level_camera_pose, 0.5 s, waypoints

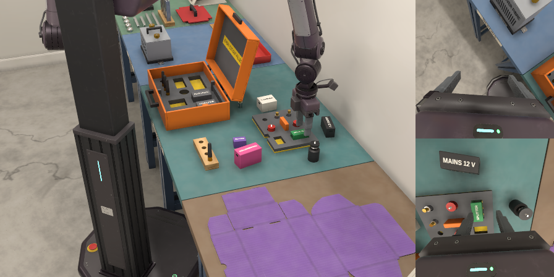R 284 950 1436, 0 100 0, 27 0 -96, 52. L -473 847 1944, 14 94 31, 91 0 -42, 110. Base. Camera 1817, -2 57 82, 100 3 0
R571738609500600500527500404052 L382712736514594531591500458110 B500500500

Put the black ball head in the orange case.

R577728587500600500531500405052
